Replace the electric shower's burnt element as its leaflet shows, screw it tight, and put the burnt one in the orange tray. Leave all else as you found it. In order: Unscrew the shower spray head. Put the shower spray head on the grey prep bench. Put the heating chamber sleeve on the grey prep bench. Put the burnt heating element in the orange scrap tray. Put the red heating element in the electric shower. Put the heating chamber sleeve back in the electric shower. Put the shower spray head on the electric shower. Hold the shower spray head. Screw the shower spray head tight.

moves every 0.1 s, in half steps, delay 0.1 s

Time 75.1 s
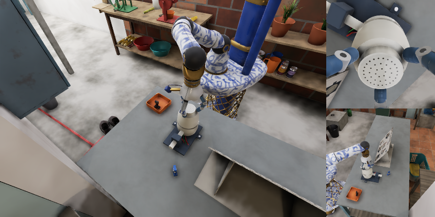C550 R523636364500600499556501583063t500460646i534520646m466519646e521584445

hold
hold
R500498500500504500500t500504501i496498501m504498501
R500498500500506500500
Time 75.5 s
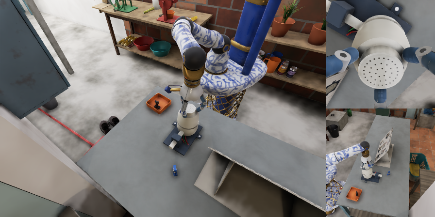C550 R523636364500600499555501583063t500460646i534520646m466519646e521584445

R500500500500508500500t500504500i496498500m504498500
R500500500500512500500t500501500i499499500m501499500
R500500500500532500500t500511497i487492496m513492496e500500500
R500500500500556500500t500520493i475486489m525486489
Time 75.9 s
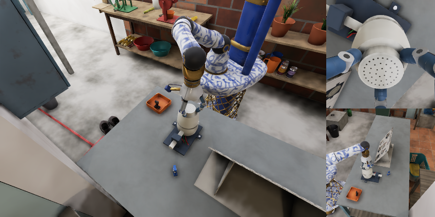C550 R523636364500600499563501577055t500464647i531518647m469518647e521584445

R502500502500580500500t500525490i468483484m530482484
R502498502500594500500t500523491i470486486m527483486
R502498500500598500500t500521492i472487488m525484488e514484501
R502498500500600500500t500520493i474488489m525485489
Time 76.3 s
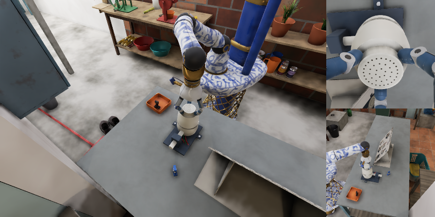C550 R523636364500600499597500525051t500466646i530516646m471517646e523581445

R502498500500602500500i474489489m524486489
R502498500500602500500t500519494i475489490m523486490
R502498500500602500500i475490490e514482499
R502498500500600500500i476490490
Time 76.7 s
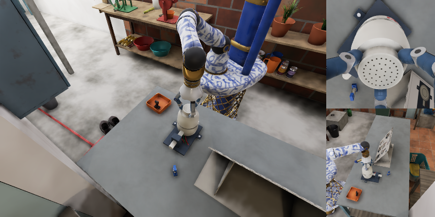C550 R523636364500600499591500459051t500466646i530516646m471517646e527577445

R502498500500600500500t500518494m522487491
R502498500500602500500
R502498500500602500500i477491491e518486498
R502498500500602500500m522487491
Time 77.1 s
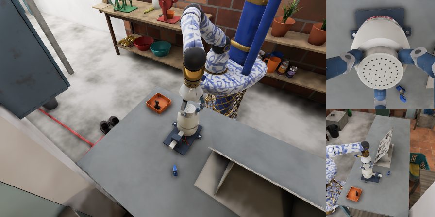C550 R523636364499600499527500404051t500466646i529516646m470517646e531572445

R502498500500602500500t500517494
R502500500500600500500m521487491
R500500500500600500500e516490498
R500498500500600500500
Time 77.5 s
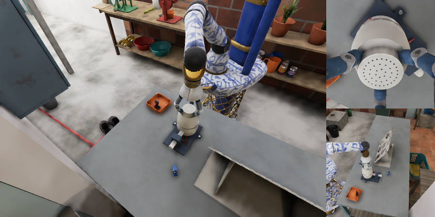C550 R523637364499600499451499413051t500467646i529517646m470517646e536569444

R500498500500600500500
R500498500500600500500m523487490
R500498500500600500500
R500498500498602500500e514492497
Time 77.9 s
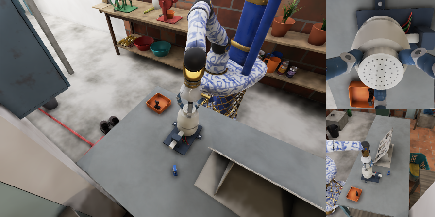C550 R523637363500600500407499462051t500467646i529517646m470517646e540567443

R500498500498602500500
R500498500500600500500
R500498500500602500500
R500498500500602500500
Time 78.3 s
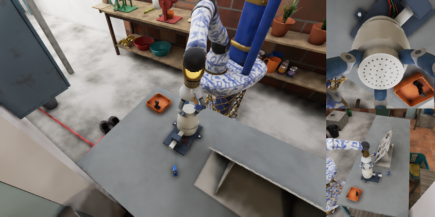C550 R523637363500600499412500547051t500467646i529517646m470517646e544565442

R500498500500602500500
R500498500500598500500e512494497
R500498502500584500500
R500498502500566500500
